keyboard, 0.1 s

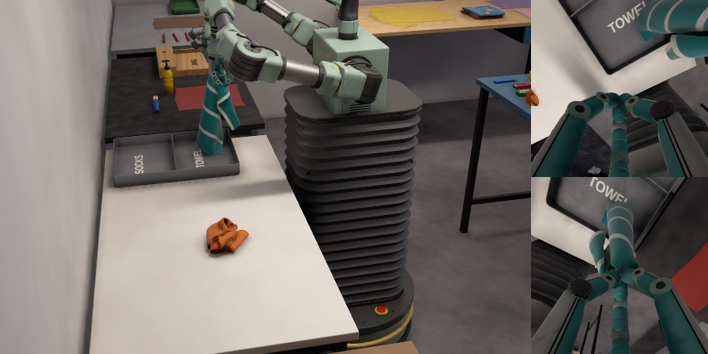R -183 661 2087, 0 100 0, -19 0 98, 2, tips 0 -6 148, 9 5 148, -8 7 148. L -151 669 1915, -1 100 0, -19 0 98, 0, tips 0 7 146, 7 -4 147, -7 -4 148. Base. Camera 977, -1 47 88, 100 2 0

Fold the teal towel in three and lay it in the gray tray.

R> z29
